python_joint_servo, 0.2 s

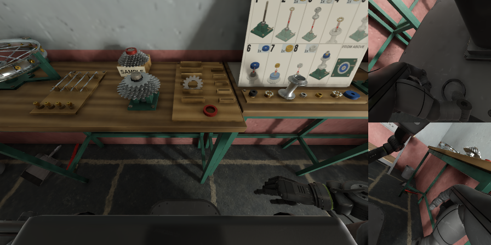R joints 81 125 -120 137 -41 51 84, 181 -266 670, 0 42 -91, 34 85 40, 36, tips 13 6 104, 13 73 105, 5 37 63, -8 34 56, -18 33 50. L joints -4 40 -115 73 -74 -57 128, -28 210 270, -3 2 -100, -82 58 3, 16, tips 52 -10 82, 18 -40 78, 5 -37 62, -8 -34 55, -18 -33 50. Torso joints 473. Base. Head 0 52. Camera 125 0 1137, 62 0 -79, 0 -100 0
right.servo_j([1.408, 2.177, -2.102, 2.389, -0.723, 0.883, 1.467])
right.gripper.move(0.036)
right.move_thumb(0.013, 0.006, 0.104)
right.move_index(0.013, 0.073, 0.105)
right.move_middle(0.005, 0.037, 0.063)
right.move_ring(-0.008, 0.034, 0.056)
right.move_little(-0.018, 0.033, 0.050)
left.servo_j([-0.074, 0.703, -2.013, 1.278, -1.291, -0.987, 2.242])
left.gripper.move(0.016)
left.move_thumb(0.052, -0.010, 0.082)
left.move_index(0.018, -0.040, 0.078)
left.move_middle(0.005, -0.037, 0.062)
left.move_ring(-0.008, -0.034, 0.055)
left.move_little(-0.018, -0.033, 0.050)
torso.move(0.473)
base.move(0.000, 0.000, 0.000)
head.move(0.002, 0.906)

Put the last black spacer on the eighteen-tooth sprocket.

right.servo_j([1.409, 2.176, -2.103, 2.388, -0.723, 0.883, 1.467])
left.servo_j([-0.067, 0.694, -2.027, 1.268, -1.285, -0.991, 2.250])
left.gripper.move(0.014)
left.move_thumb(0.058, -0.011, 0.079)
left.move_index(0.018, -0.037, 0.074)
left.move_middle(0.005, -0.036, 0.063)
